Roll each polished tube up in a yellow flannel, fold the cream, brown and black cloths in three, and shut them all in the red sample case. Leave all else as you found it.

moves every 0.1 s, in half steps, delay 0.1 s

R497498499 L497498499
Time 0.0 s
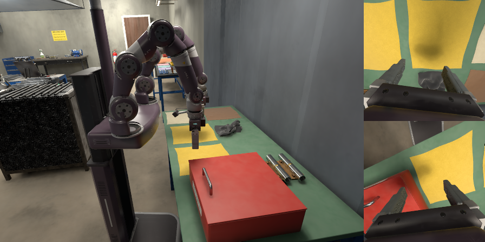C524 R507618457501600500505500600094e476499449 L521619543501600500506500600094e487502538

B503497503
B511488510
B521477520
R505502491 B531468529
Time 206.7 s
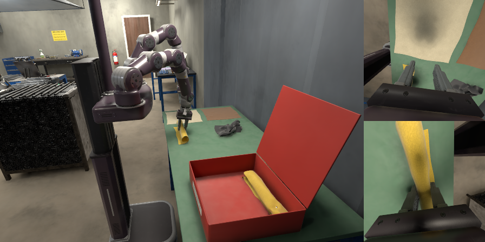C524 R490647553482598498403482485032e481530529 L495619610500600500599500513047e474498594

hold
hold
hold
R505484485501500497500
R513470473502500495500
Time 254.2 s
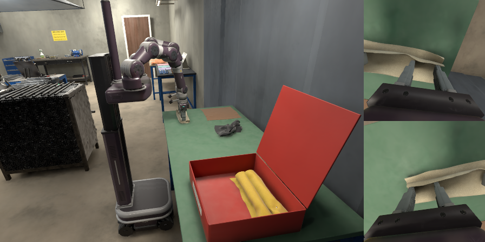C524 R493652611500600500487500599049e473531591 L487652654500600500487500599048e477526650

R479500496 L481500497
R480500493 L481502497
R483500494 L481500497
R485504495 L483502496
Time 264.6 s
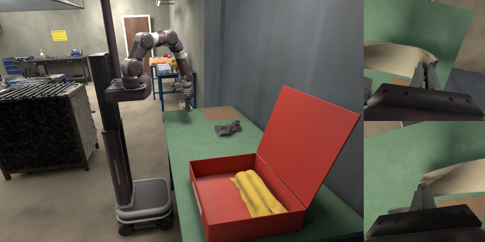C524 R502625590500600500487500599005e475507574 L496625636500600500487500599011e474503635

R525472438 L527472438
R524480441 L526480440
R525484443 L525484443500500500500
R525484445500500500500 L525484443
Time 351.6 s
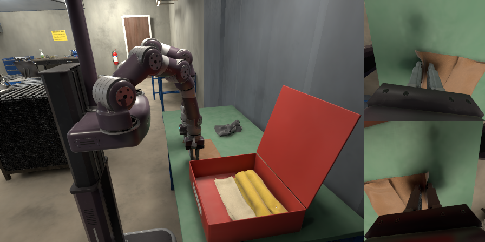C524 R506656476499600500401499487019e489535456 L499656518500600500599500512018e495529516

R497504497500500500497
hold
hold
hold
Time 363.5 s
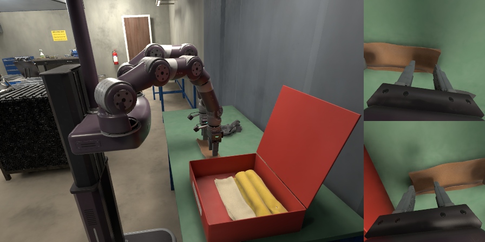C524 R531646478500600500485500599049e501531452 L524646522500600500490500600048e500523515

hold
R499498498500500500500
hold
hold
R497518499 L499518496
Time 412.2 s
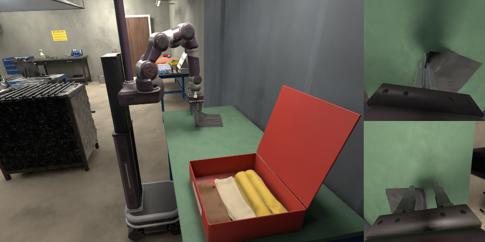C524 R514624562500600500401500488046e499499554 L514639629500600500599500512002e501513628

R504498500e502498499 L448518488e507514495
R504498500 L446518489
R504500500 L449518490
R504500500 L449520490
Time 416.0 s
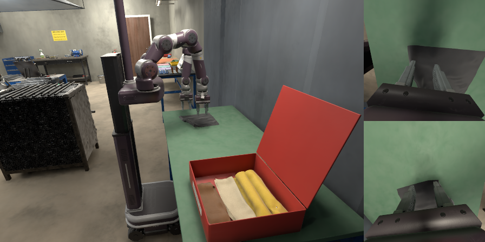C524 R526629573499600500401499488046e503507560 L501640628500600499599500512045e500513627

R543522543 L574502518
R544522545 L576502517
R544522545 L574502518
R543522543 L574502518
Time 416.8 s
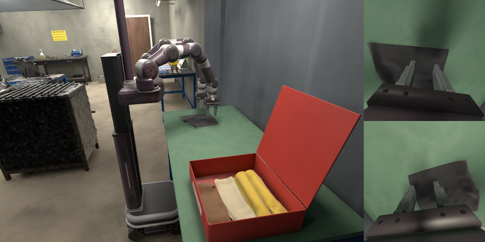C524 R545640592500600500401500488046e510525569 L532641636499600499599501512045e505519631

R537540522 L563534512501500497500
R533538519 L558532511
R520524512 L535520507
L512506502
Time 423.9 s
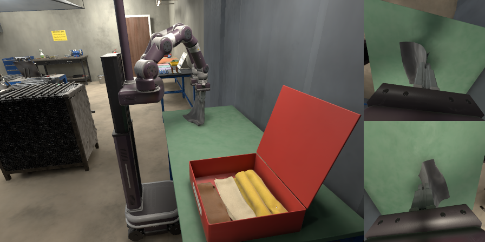C524 R528613597500600500401500483003e496502570 L520613640501600500599499517002e490495632

R448440506 L454442503499504503500
R449442507 L455442507
R449444507499504503500 L457442511501504502500
R452444509 L457442511
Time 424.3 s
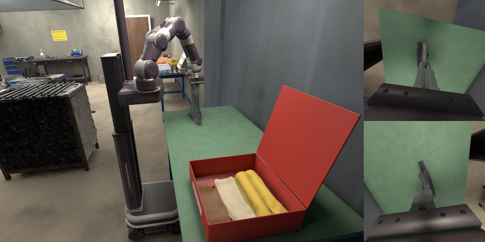C524 R517601599501600500401501485003e487491568 L511601641500600500599500515002e479484632

R451442507 L456444509500504500500
R454446508501502502500 L458448508
R469466504 L472466505
R487486501
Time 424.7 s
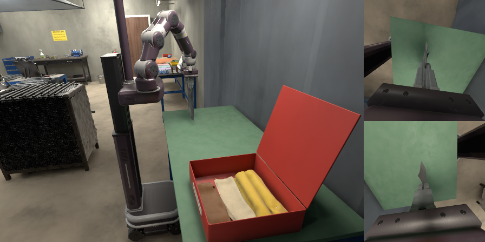C524 R508590601501600501401501487003e478482565 L502590643501600500599499512002e467476631

hold
R502500499500502500500
hold
hold
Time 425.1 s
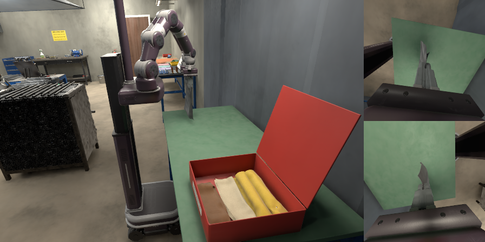C524 R508589601500600500401500488003e477482564 L502590644500600500599500512002e465475631

hold
hold
L499496498
L499496496
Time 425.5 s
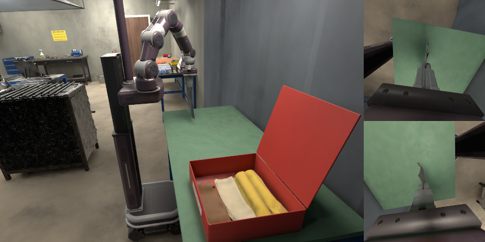C524 R507589601500600500401500488003e477482564 L502589644500600500599500512002e465475631

R499498496
hold
hold
hold
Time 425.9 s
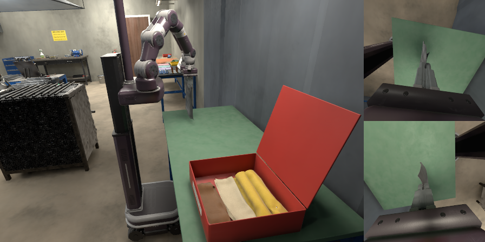C524 R508589601500600500401500488003e477482564 L502589643500600500599500512002e465475631

hold
B500496500
B499489500
B497480500
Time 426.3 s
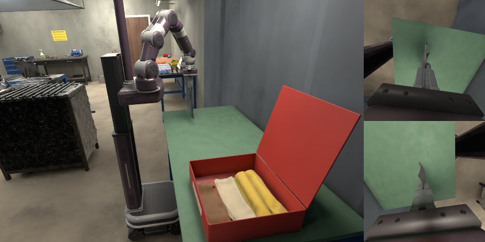C524 R508589600500600500401500488003e477482564 L502589643500600499599500512002e465475630

B496471500
B495463499
B495455499
B494448499
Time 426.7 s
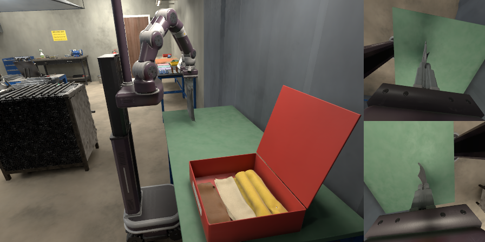C524 R508589586500600500401500488003e477481552 L502589629500600500599500512002e465475619

B493443500
L499498498 B492438499
B492433499
B492430499
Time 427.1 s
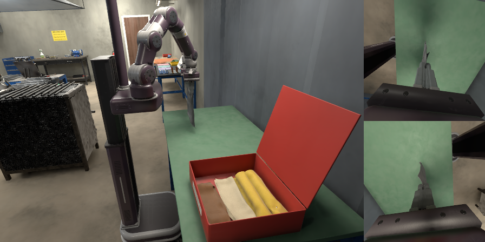C524 R508589562500600500401500489003e477481528 L503589605500600500599500512002e465475595

B491428499
B491427499
B491428499
B492430499
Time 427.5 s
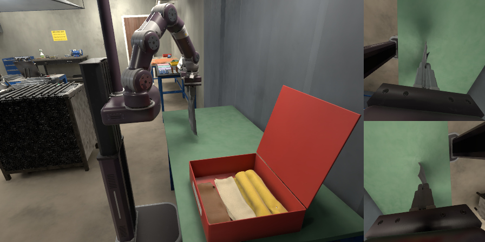C524 R508589530500600500401500489003e477481498 L503589573500600500599500512002e466475565

B492432499
B492435500
B493440500
B494446499
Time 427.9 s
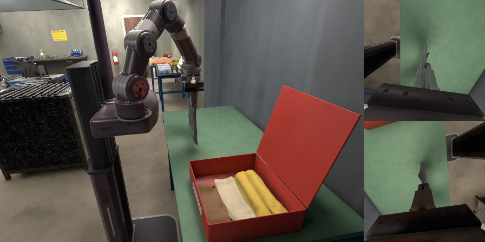C524 R509589502500600500401500489003e478482469 L504589545500600500599500512002e466475536

B494453499
B495460500
B496468500
B497476499
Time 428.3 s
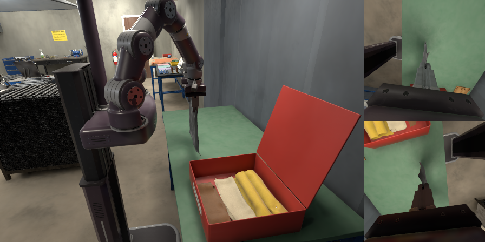C524 R509589482500600501401500489003e478482449 L504589525500600500599500512002e467475515

B498485499
hold
hold
hold
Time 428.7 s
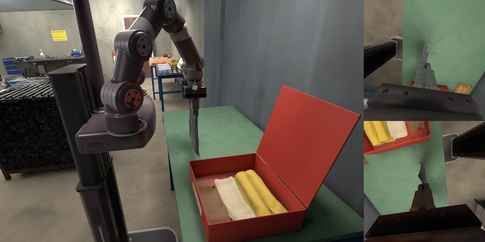C524 R509589477500600501401500489003e478482441 L504589520500600500599500511002e467475508

hold
hold
hold
hold
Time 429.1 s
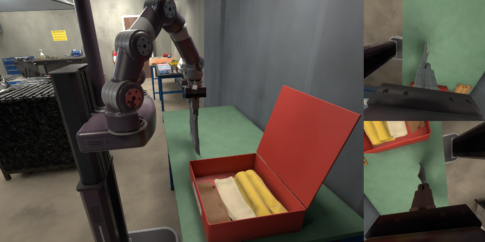C524 R509589478500600500401500489003e478482442 L504589521500600500599500511002e467475508

hold
hold
hold
hold
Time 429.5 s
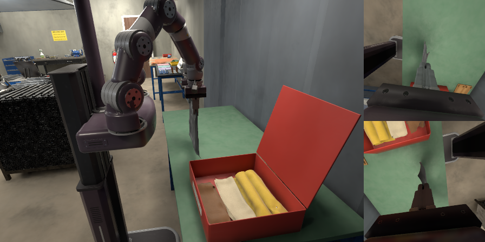C524 R509589478500600500401500489003e478482442 L504589521500600500599500511002e467475508

hold
hold
hold
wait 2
R479502496 L477502496
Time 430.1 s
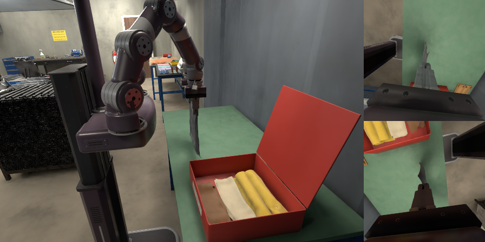C524 R509589478500600500401500489003e478482442 L504589521500600500599500511002e467475508

R458508491 L456508492
R444510490500498500500 L445508492
R444510490 L445508492
R449510490 L447510491
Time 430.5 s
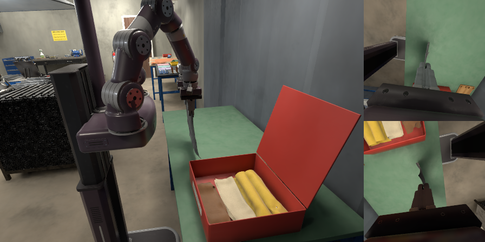C524 R502591477500600500401500489003e474480442 L497591520501600500599500511002e463474508

R454510493 L451510491
R470514495500500500500 L468514496
R485520495 L486518497
R494522496 L495522498
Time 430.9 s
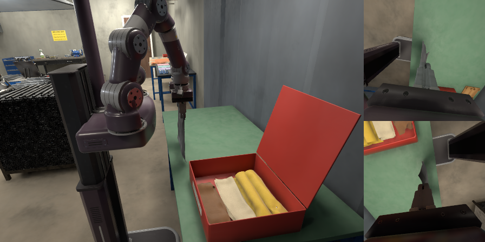C524 R493594476500600500401500488003e471480442 L488594519501600500599499511002e460473508

R499524498 L501524497502498499500
R515526500 L517526500
R533526502 L533526502
R544528502 L542526503
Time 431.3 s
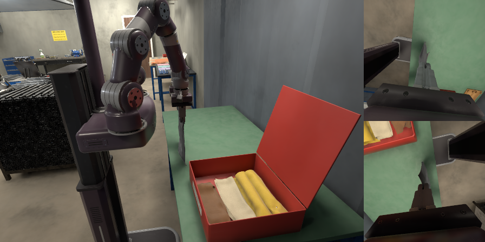C524 R494599476500600500401500488003e473483445 L489599519500600500599500512002e466477510

R546530503 L546528503
R549532504 L549532504
R552534505 L551536503
R552536505 L552536505
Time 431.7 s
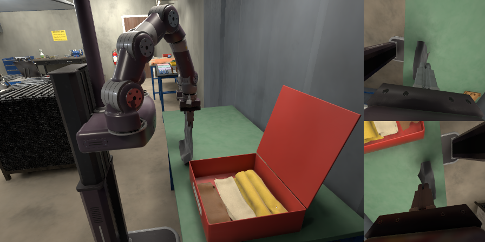C524 R504606477499600500401500488003e481489448 L498605520500600500599500512002e476483512

R553538504 L553536504
R553538504 L553536504
R553538504 L553538503
R553538504 L553538504
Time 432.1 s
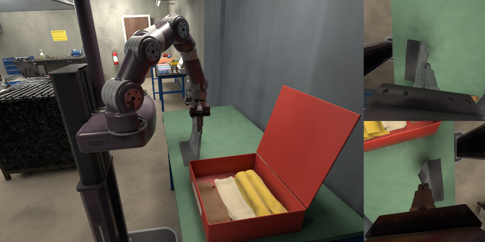C524 R515614478499600500401499488003e489498451 L510614521500600500599500512002e486492513

R552540505 L553540504
R554542506 L552540505
R554542506 L552542505
R553540504 L553540504
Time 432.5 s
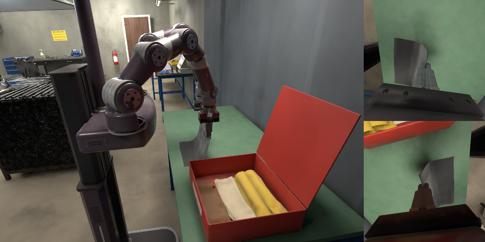C524 R527623480499600500401499488003e497509453 L521623523500600500599500512002e495502515

R552540505 L553540503
R550538506 L549538504
R548534507 L547534505
R546534503 L545532504
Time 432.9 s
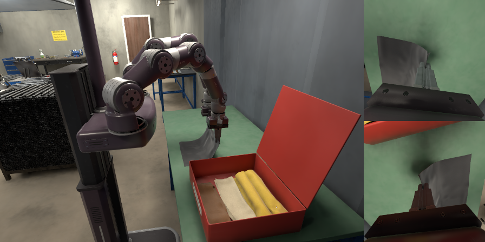C524 R538632481499600500401499488003e504521453 L533632524500600500599500512002e502513515

R545534504 L545532504
R545534506502500499500 L545534504
R543530506 L544530502
R527518502 L526518500
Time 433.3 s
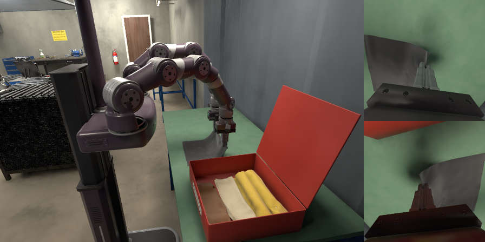C524 R548639482499600500401499488003e508533453 L543639525500600500599500512002e507523516

hold
R499496498
hold
hold
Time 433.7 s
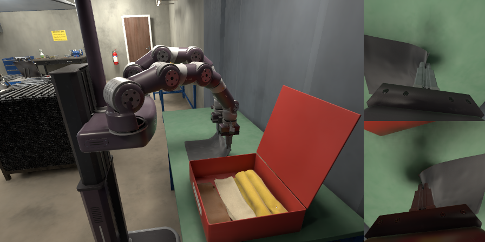C524 R552642483500600500401500488003e510538452 L546642526501600500599499512002e508527516

hold
R485506495 L488506496
R472510494 L473510496
R468506496500500496500 L468504496501500497500
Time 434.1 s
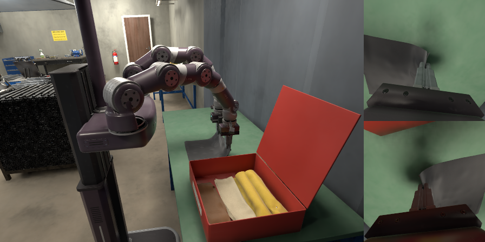C524 R551642483500600500401500488003e509537452 L546642526500600500599500512002e508527516

R472498494500500494500 L472496494502500495500
R474494495501500493500 L474494493501500493500
R476494494501500493500 L476494494501502493500
R475498493501500491500 L477498496501500493500
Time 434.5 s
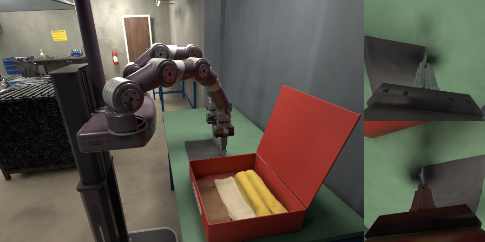C524 R545643482504600501401504488003e507533454 L540643525504600501599496512002e506524516

R476500494500500489500 L477502496503500490500
R476502494500500489500 L475502497504500488500
R476502494502500488500 L474502495504500488500
R476506494501500487500 L476506494502500488500
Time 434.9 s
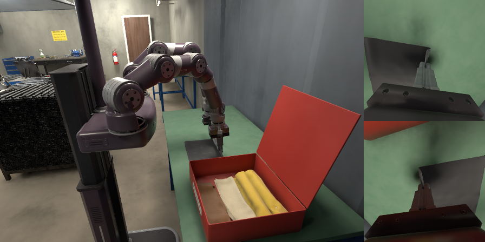C524 R540643481511599501401511488003e504529455 L535643524510599503599489512002e504522516

R478510494501500487500 L478510494502500488500
R481512495502500488500 L479512496504500488500
R481512495502500488500 L479512496503500486500
R476518494502500484500 L479516496504500483500
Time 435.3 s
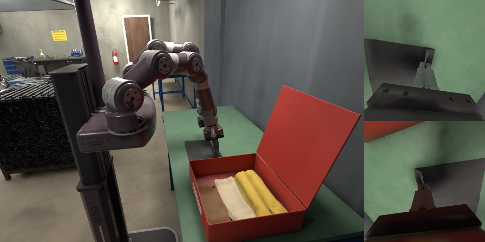C524 R536646481519598502403520488003e500528457 L531646524519598505597481512002e503522516

R474524495502500478500 L476524494504500479500
R479528496504500477500 L479526496506500478500
R483526496503500480500 L483524496505498481500
R491516495502500488500 L490514497504498488500
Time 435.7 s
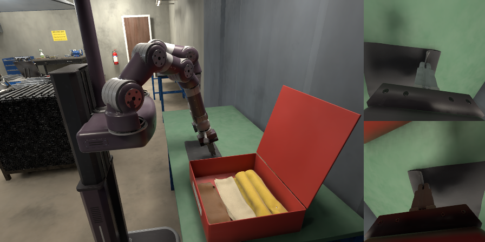C524 R532651481532595504406533488003e490535454 L526651523532594508594468511002e502527516

hold
hold
hold
R497498497
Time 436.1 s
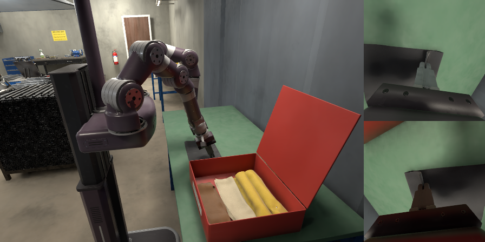C524 R531653480537593505408537489003e487539452 L525653523537593510592462511002e502530516

hold
hold
R495500498 L495498498
R492500497 L492500497
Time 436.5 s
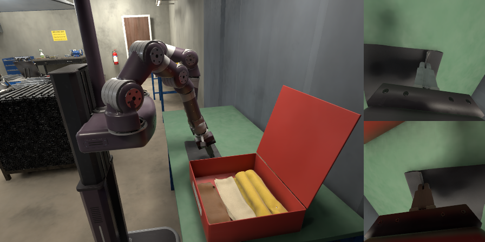C524 R531653480537593505408537489003e487539452 L525653523537593510592463511002e502530516

R493498499
hold
hold
R499498496499500498517 L499498498500500500517
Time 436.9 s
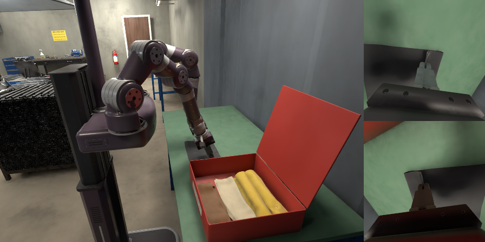C524 R530653480537593505408537489003e486539452 L524653523537593510592463511002e501530516

hold
R499498498502500499500
hold
hold
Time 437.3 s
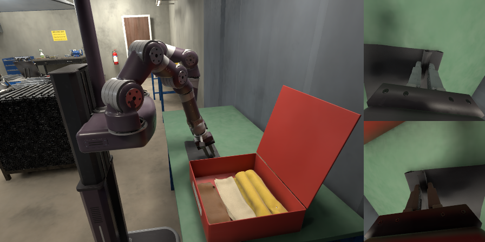C524 R530653480537593505408538489020e486539452 L525653523536593510592463511019e502530516

hold
hold
R486488497 L486486497
R474478495 L474476495
R469476493498500505500 L470476495499500503500
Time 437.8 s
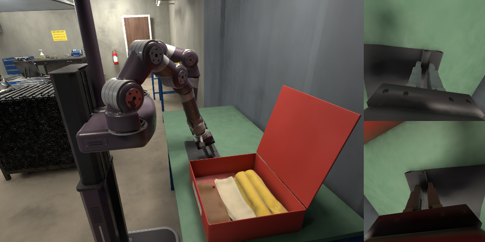C524 R529652480537593505408538489020e485538451 L524652523536593510592463511019e501530516

R471480492497502510500 L472480494497500510500
R473484496498500512500 L473484496496502512500
R475486497498500512500 L475486497498502512500
R483492496499500509500 L483490496499500507500
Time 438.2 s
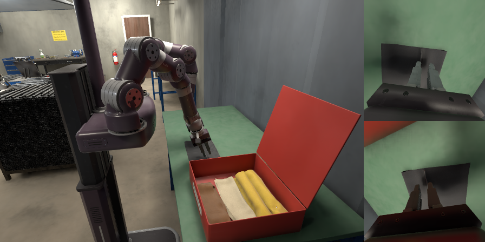C524 R523648479533594504406533488020e484532453 L518648522532594508594468511019e499524517

R492496497 L492494497
hold
hold
hold
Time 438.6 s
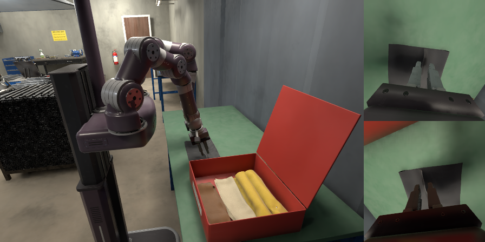C524 R521647479529596504405529488020e485529454 L516647522529596507595471512019e499523517

hold
L499498498
L501500497
hold
L499498498
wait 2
R478496494499500509526 L479494496497500510526
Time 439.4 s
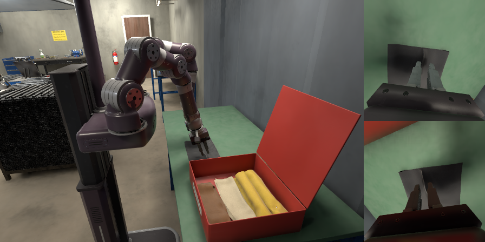C524 R521647479529596504405529488020e485529454 L516647522529596507595471512019e499523517

R458492491499500518500 L458492491497500519500
R448490488496500523500 L449490490496500523500
R448492488497500525500 L448492488494500524500
R454500488498500522500 L455498490494502522500
